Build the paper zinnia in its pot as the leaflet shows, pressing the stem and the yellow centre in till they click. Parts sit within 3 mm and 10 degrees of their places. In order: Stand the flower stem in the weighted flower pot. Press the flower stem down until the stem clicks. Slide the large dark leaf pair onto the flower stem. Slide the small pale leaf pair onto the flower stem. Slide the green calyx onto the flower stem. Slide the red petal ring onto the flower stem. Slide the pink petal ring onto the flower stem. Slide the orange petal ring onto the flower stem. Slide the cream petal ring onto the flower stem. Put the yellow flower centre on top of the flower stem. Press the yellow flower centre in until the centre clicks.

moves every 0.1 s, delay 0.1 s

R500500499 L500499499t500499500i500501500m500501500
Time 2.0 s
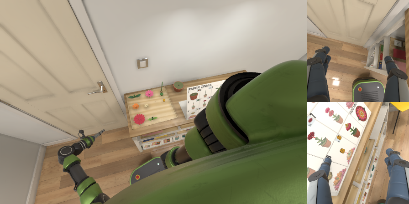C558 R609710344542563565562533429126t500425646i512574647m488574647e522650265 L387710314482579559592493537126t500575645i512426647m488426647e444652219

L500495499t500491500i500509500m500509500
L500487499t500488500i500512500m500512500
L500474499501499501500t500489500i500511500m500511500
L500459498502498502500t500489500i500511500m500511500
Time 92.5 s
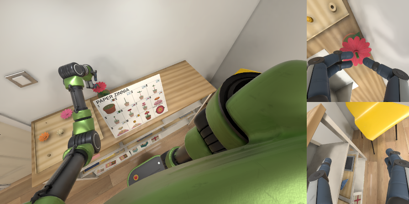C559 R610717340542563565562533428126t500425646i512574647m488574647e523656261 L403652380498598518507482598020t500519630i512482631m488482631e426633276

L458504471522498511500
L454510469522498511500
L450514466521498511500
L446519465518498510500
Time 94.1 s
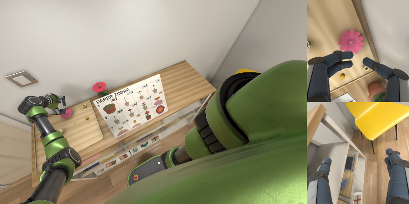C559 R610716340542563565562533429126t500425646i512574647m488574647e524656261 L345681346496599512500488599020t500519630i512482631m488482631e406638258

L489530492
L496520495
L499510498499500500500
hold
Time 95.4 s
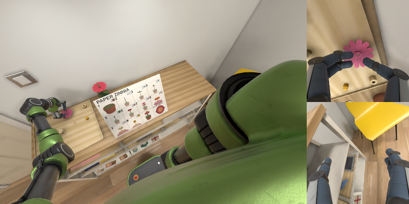C559 R610716340542563565562533429126t500425646i512574647m488574647e524656261 L340691344500600503499497600020t500519630i512482631m488482631e401633262

hold
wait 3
L501506500
L502512500
L502515500
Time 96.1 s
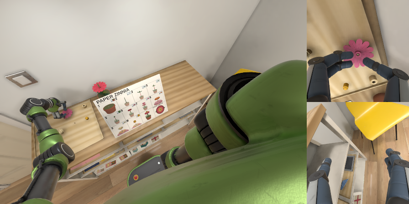C559 R610716340542563565562533429126t500425646i512574647m488574647e524656261 L341691344500600503499497600020t500519630i512482631m488482631e401633262

L501514500
L501509500
hold
hold
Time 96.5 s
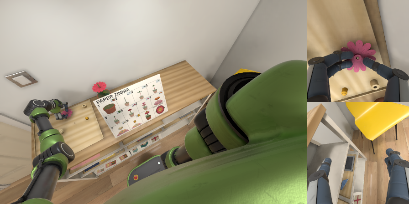C559 R610716340542563565562533429126t500425646i512574647m488574647e524656261 L341696344500600503499497600020t500519630i512482631m488482631e401632262

hold
L501501499t500496500i500505500m500504500
Lt500495500m500505500
Lt500495500i500505500m500505500
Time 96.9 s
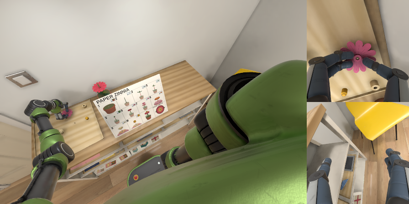C559 R610717340542563565562533429126t500425646i512574647m488574647e523656261 L341696344500600503499497600016t500517630i512484631m488484631e401632262

Lt500495500i500505500m500505500
Lt500495500i500505500m500505500
Lt500499500i500501500m500505500
Lt500501500i500500499m500505500
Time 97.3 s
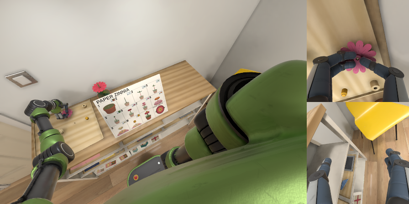C559 R610716340542563565562533429126t500425646i512574647m488574647e524656261 L341696344500600503499497600007t500512630i512488631m488489631e401632262

Lt500499499i500502498m500500499
Lt500496498i500503499m500501499
Lt500495498i500504499
Lm500502499
